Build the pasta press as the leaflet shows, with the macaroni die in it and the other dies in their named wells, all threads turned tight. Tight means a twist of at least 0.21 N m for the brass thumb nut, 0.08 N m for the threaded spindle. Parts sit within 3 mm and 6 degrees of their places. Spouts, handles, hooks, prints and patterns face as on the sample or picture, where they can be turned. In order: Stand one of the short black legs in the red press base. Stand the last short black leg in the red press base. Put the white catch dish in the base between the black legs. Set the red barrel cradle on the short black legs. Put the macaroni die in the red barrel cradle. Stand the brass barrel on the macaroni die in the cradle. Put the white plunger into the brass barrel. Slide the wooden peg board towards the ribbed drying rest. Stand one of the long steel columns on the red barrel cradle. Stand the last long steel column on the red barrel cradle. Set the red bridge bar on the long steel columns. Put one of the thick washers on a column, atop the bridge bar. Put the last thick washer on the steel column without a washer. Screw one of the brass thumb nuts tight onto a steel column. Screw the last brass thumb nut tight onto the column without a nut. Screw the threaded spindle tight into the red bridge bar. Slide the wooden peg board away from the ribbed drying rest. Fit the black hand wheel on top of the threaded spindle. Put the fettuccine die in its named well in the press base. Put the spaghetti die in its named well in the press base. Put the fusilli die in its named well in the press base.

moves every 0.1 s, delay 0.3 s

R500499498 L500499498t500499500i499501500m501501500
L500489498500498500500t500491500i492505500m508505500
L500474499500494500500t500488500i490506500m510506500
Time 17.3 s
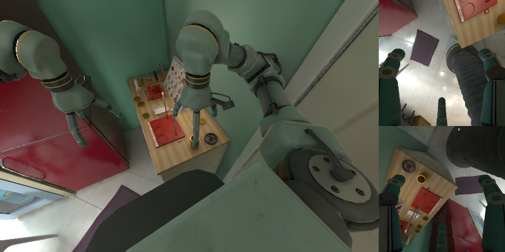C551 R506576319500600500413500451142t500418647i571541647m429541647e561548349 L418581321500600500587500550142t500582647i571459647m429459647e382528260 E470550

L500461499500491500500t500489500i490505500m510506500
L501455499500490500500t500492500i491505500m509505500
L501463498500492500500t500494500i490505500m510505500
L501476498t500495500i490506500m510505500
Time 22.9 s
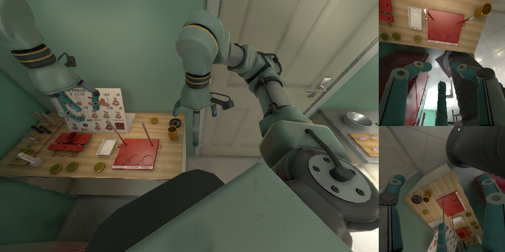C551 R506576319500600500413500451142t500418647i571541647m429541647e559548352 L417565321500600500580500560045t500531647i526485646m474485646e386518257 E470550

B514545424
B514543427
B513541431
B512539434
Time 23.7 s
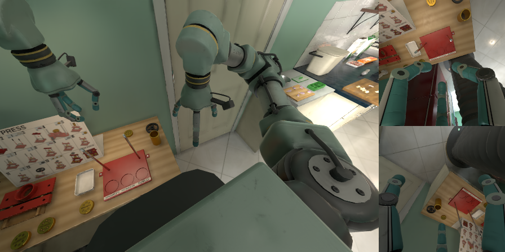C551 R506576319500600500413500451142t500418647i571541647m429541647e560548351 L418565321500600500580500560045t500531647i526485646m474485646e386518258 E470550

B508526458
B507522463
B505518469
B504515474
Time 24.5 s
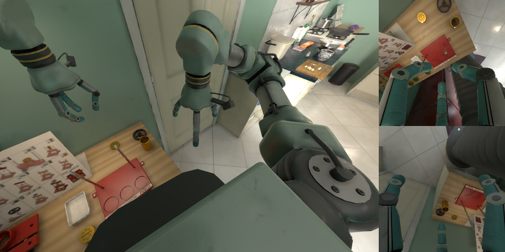C551 R506576319500600500413500451142t500418647i571541647m429541647e561548350 L418565321500600500580500560045t500531647i526485646m474485646e386518259 E470550

hold
hold
R501501499 L501501499
R500506498e501508500 L500507498e501509502
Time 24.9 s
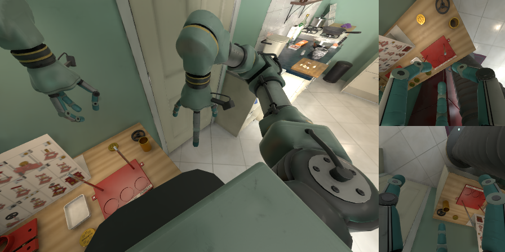C551 R506576319500600500413500451142t500418647i571541647m429541647e561548349 L418565321500600500580500560045t500531647i526485646m474485646e385518260 E470550

R500514498e500515500 L500514498e501516502
R500521498e500523500 L500521498e501524502
R500527499e500528500 L500527499e501529502
R500532499e501532500 L500531499e500532502
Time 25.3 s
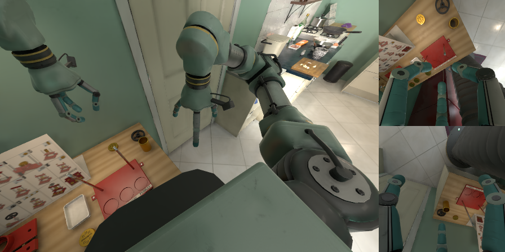C551 R506577319500600500413500451142t500418647i571541647m429541647e561548349 L418566321500600500580500560045t500531647i526485646m474485646e385518260 E470550

R500531498e501531500 L500531498e500531502
R500527498e501528500 L500527498e501528501
R500527498e500528500 L500527498e501529502
R500526498e500528500 L500526498e501529502
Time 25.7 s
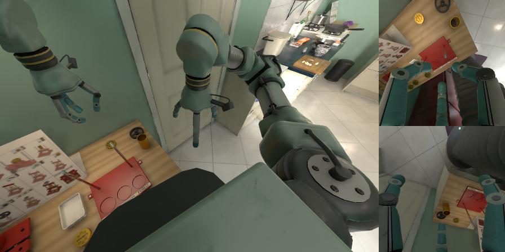C551 R506578319500600500413500451142t500418647i571541647m429541647e561548349 L418567321500600500580500560045t500531647i526485646m474485646e384518260 E470550

R500525499e500527500 L500525498e501528502
R500524499e500526500 L500524499e502526502
R500525499e500527500 L500525499e502527502
R500526498e500528500 L500527499e502529502
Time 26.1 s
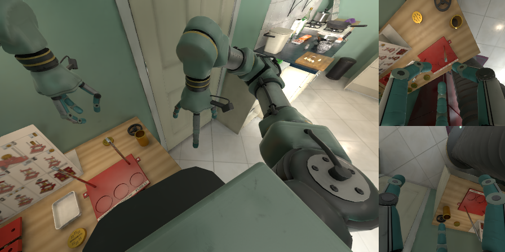C551 R506578319500600500413500451142t500418647i571541647m429541647e561548349 L417567321500600500580500560045t500531647i526485646m474485646e384518260 E470550

R500528498e500530500 L501529498e501531502
R500528498e500529500 L501528498e501530502
R500527499e501528500 L500527498e501529502
R500526499e501528500 L500526499e501528502
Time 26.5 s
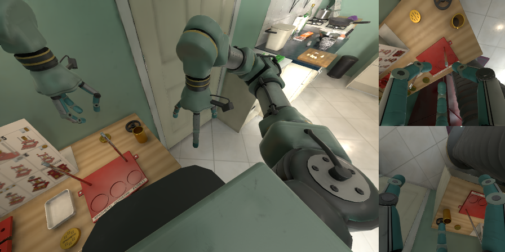C551 R506578319500600500413500451142t500418647i571541647m429541647e561548349 L417567321500600500580500560045t500531647i526485646m474485646e384518260 E470550

R500524499e501526500 L500524499e501527502
R500523498e500525500 L500523499e501526502
R500523498e500525500 L500523499e501525502
R500522498e500524500 L500523498e501525502
